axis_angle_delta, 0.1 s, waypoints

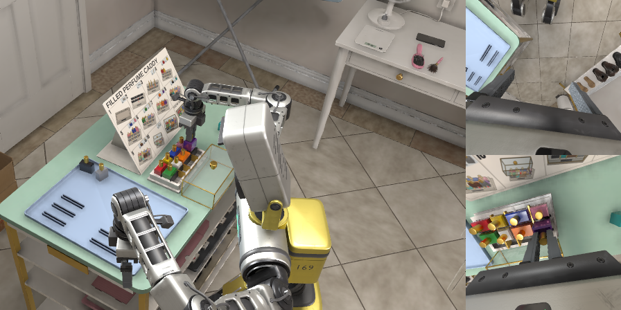R 231 -590 868, 0 0 -100, -48 -88 0, 15. L 380 136 1107, 0 0 -100, 0 100 0, 110. Base. Camera 297 901 2207, -11 -72 -69, -99 4 12

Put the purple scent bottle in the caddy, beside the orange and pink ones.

right position: 0.0 0.1 -0.9; rotation: -0.09 0.16 0.98 0.4; gripper: 0.0
base: 0.0 0.0 0.0
